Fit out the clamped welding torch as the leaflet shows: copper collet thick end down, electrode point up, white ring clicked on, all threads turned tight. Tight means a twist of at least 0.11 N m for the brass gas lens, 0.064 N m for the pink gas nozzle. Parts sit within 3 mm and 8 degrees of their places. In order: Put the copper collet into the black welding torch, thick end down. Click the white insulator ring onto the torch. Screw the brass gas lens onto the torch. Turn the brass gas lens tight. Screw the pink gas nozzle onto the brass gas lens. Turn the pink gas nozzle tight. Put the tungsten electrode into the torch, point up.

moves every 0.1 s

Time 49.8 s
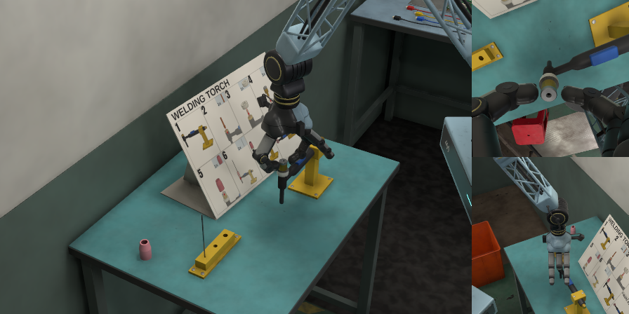C535 R529756609500600501578499562028t500473658i530619662m500524660r470618663e574592559

R500499501500449500500t500501500i500505496
R500499500500448500500
R499500500500448500500r500502498
R499500500499449500500i500502498
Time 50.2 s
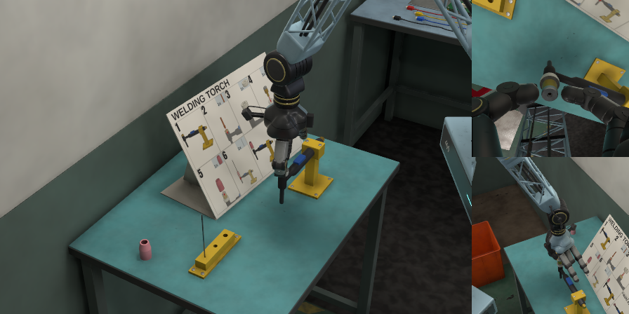C535 R529756609500600501520499598027t500473658i530624658m500524660r470624658e577589570

R499499501499449499500r500501499
R500499501500448499500
R500500499500448500500
R500500499499449500500
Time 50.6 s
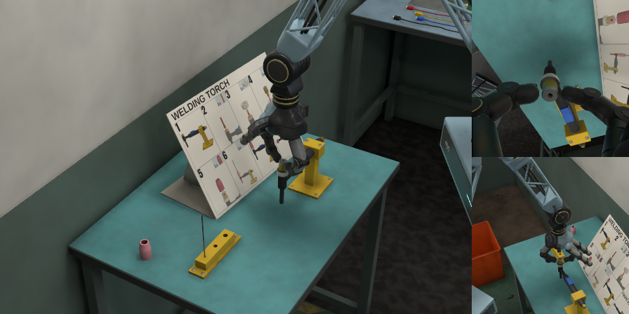C535 R529756609500600501437500578027t500473658i530625657m500524660r470624657e580587580

R500500500499449500500
R500500500500449500500
R501500499500448500500
R500500500500448500500
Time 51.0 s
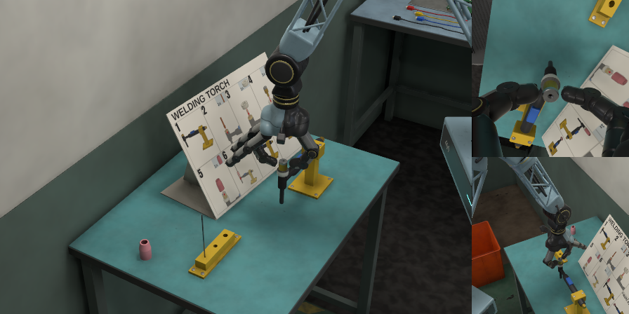C535 R529756609500600501400500509027t500473658i530625657m500524660r470624657e583586589

R500500501500449500500
R500500500500449500500
R500499499500449499500
R500500499500449499500
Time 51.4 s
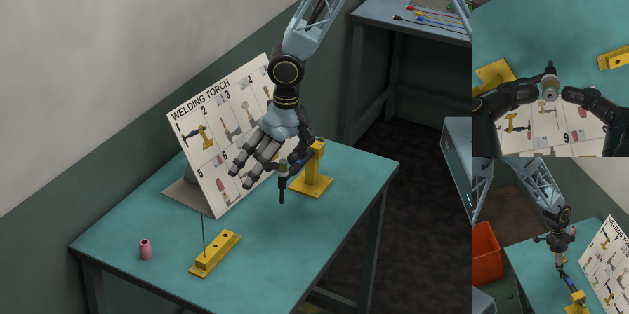C535 R529756609500600501423501436027t500473658i530625657m500524660r470624657e585586598

R500500500499448500500
R501500500499448500500
R501500500500449500500
R501501500500449500500
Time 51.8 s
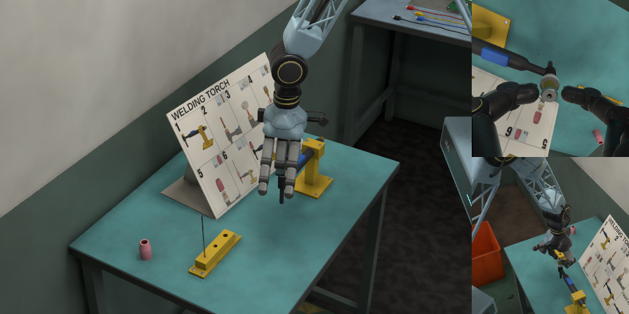C535 R529756609500600501491501400027t500473658i530625657m500524660r470624657e588587608

R501500500500449499500
R501499501500448499500
R500500500500448500500
R500501500499449500500
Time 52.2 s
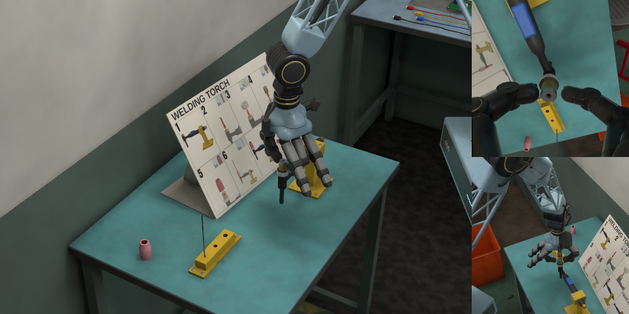C535 R529756609500600501565500424027t500473658i530625657m500524660r470625657e591589618

R501500501499449500500
R500500501500454500500
R500500500500462500500
R500500500500473500500
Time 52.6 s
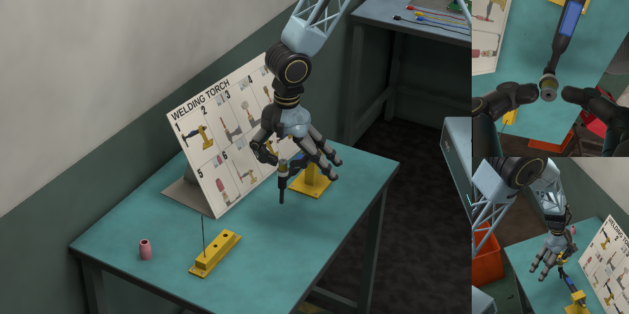C535 R529756609500600500598500478027t500473658i530625657m500524660r470624657e594592628

R500500500500482500500
R500500500500491500500
R500500500500497500500
hold
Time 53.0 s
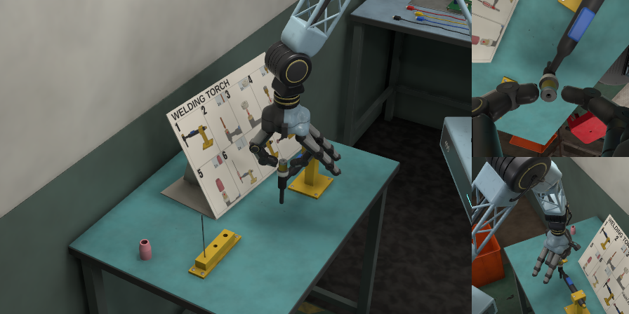C535 R530756609500600500600500491027t500473658i530625657m500524660r470624657e595593631

hold
R500500499500501500500t500501500m500499500
R500500499500502500500t500504500m500496500
R500500500500503500500t500505500m500495500
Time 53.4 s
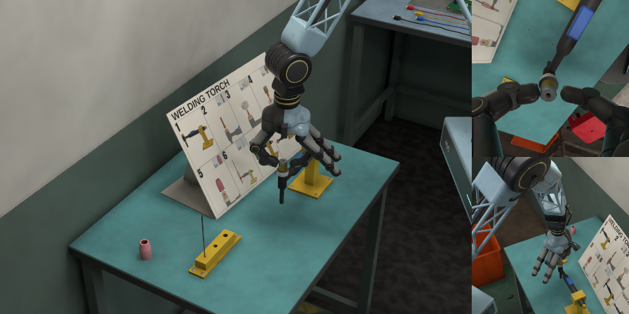C535 R530756609500600500599500489025t500474658i530625657m500523660r470624657e594593630

R500500500499504500500m500495500
R500500500499507500500t500499500m500495500
R500500500500511500500t500499500m500499500
R500500500500521500500t500502498i500498502m500497498r500498502
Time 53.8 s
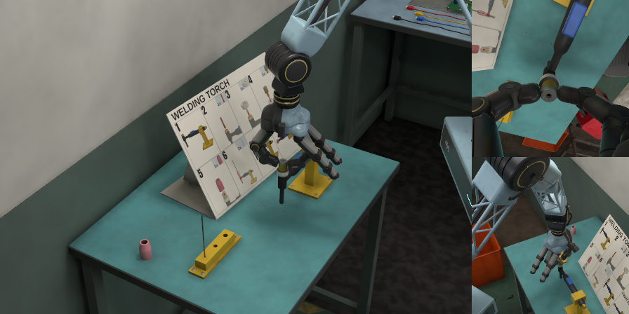C535 R529756609500600500597500475019t500476658i530625657m500518660r470625657e594593629

R500500499500531500500t500506497i500493506m500493496r500493506
R500500500500541500500t500508496m500489494
R500500500500549500500i500492506r500492506
R499499500500552500500t500508497i500492506m500489495r500492506
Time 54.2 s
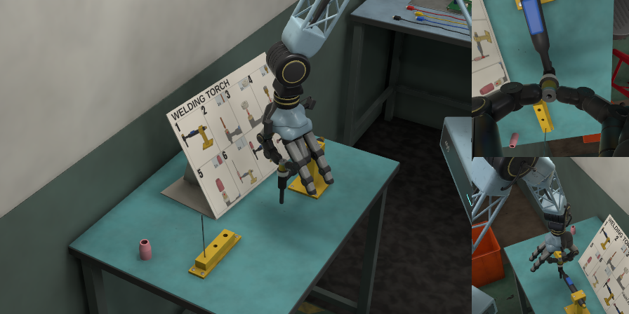C535 R529756609500600499561500421015t500478657i530617664m500516658r470616664e592590621

R500499500500552500500i500492506r500492506
R500499500500552500500t500508497i500492505r500492505
R500500500500552500500i500492505m500488495r500492505
R499500500500552500500i500492505r500492505
